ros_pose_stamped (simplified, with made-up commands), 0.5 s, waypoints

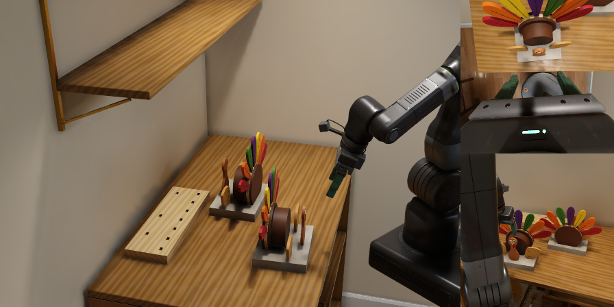R 240 213 236, 27 21 -94, 62 -79 0, 82. Base. Camera -725 1341 1046, 70 -56 -44, -63 -77 -2
pose: {position: {x: 0.2398, y: 0.2131, z: 0.2363}, orientation: {x: -0.930, y: -0.322, z: -0.165, w: 0.056}}
gripper: {position: 0.0820}
base: {forward: 0.0000, left: 0.0000, turn_left: 0.000}

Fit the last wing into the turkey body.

pose: {position: {x: 0.2408, y: 0.2009, z: 0.2428}, orientation: {x: -0.931, y: -0.322, z: -0.164, w: 0.058}}
base: {forward: -0.0001, left: 0.0000, turn_left: 0.000}
